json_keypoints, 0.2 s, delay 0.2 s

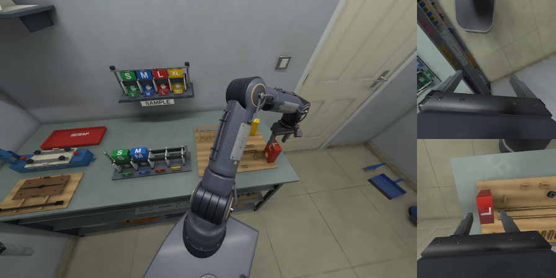R -108 -665 170, 0 0 -100, 82 58 0, 62. L 409 174 302, 0 0 -100, 0 100 0, 110. Base. Head -63 49. Camera 6 -72 737, 29 -59 -75, -89 -45 0
{"right": {"points": [-107.5, -665.1, 290.0, -141.5, -688.7, 170.1, -74.4, -641.1, 169.9]}, "left": {"points": [408.8, 174.2, 422.2, 408.7, 239.4, 302.3, 408.7, 109.4, 302.1]}, "base": [0.0, 0.0, 0.000], "head": [-1.106, 0.854]}

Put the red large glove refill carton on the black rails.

{"right": {"points": [-107.6, -663.8, 282.3, -141.1, -688.5, 162.5, -74.4, -640.4, 162.1]}, "left": {"points": [408.8, 174.4, 422.2, 408.6, 239.4, 302.2, 408.6, 109.4, 302.2]}, "head": [-1.104, 0.854]}
